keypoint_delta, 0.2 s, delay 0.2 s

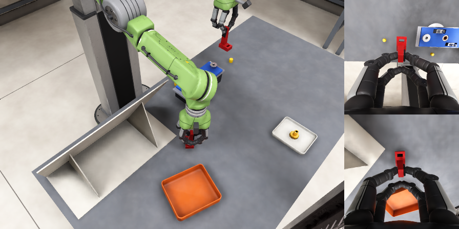R 70 746 470, 0 100 0, 100 0 1, 9, tips 18 -12 145, 18 13 146, -18 5 145, -18 -4 145. L 195 607 881, 0 100 -1, -70 0 -71, 9, tips 18 12 145, 18 -13 146, -18 -4 144, -18 4 145. Base. Camera 828, 0 80 60, 100 -1 0

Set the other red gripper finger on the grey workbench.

R500500500509501500491501500t500533478i500454464m500457462r500542462 L555502582506501508493500495t500466478i500545465m500542465r500458464 B500500500
